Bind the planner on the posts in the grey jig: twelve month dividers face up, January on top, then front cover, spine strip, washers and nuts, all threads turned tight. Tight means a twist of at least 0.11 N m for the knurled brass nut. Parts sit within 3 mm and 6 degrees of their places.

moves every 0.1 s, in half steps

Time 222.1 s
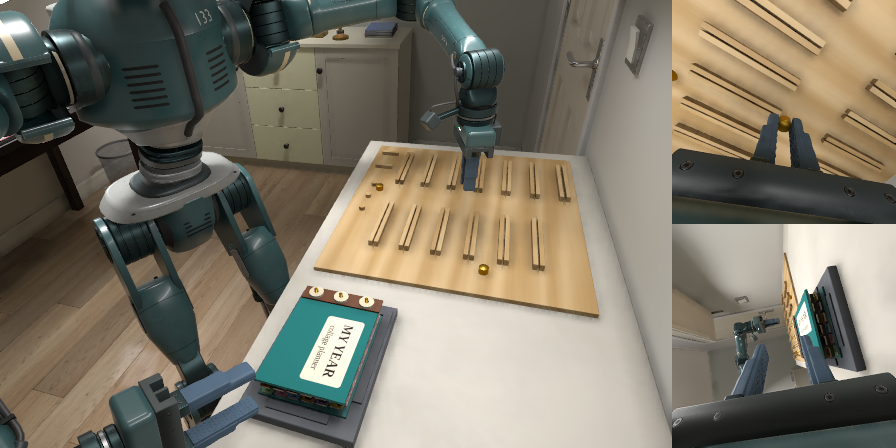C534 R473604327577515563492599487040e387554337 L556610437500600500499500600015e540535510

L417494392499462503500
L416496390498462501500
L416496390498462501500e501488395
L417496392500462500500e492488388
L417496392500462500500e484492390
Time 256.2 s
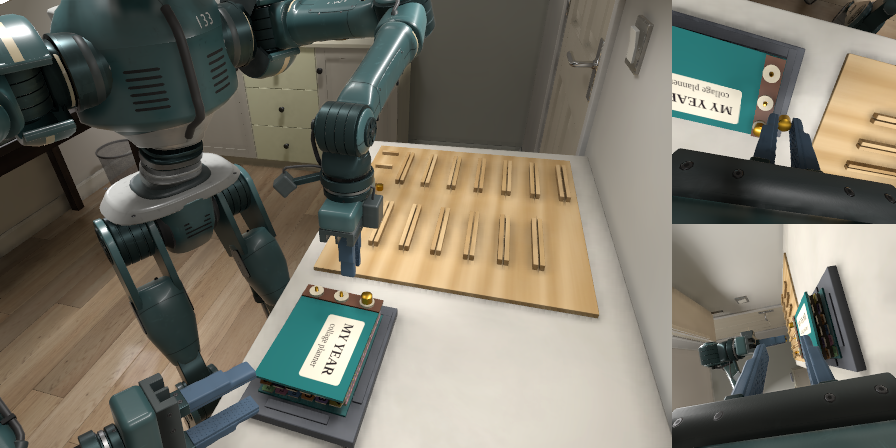C534 R473604327577515563492599487040e387554337 L500608379500600500522500598015e527532446

L428504480500396500500
L428508480501402502500
L443508483501424502500
L462506489500450500500
L482502496500474500500
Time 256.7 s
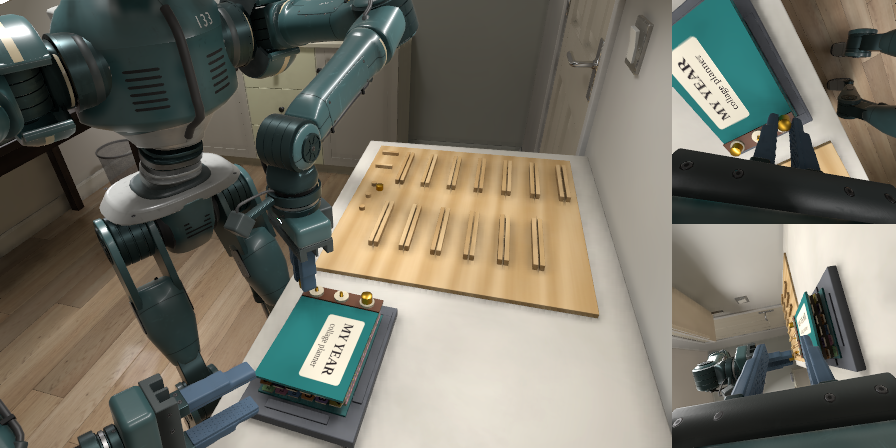C534 R473604327577515563492599487040e387554337 L484610374500600500450500587015e519531437

L495500498
hold
hold
L510502506500488500500
L522504511500478500500
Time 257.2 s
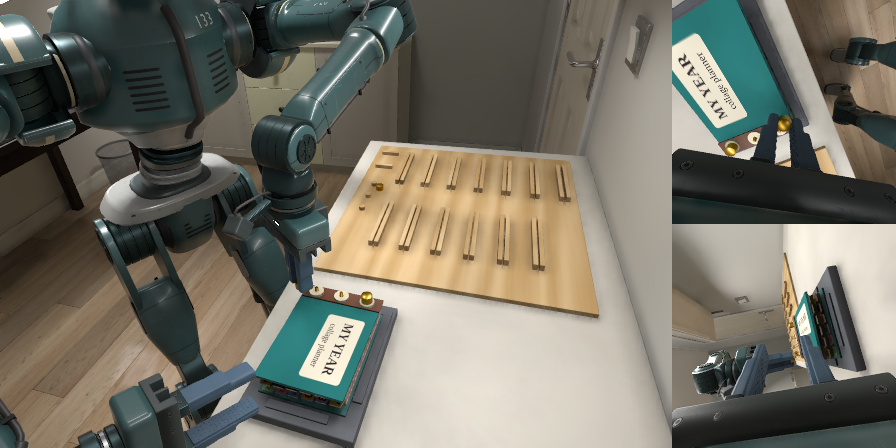C534 R473604327577515563492599487040e387554337 L484610374500600500444500583015e519531437

L525504514500474500500
L522506511500478500500
L513506507
L505508502500496500500
L500508500
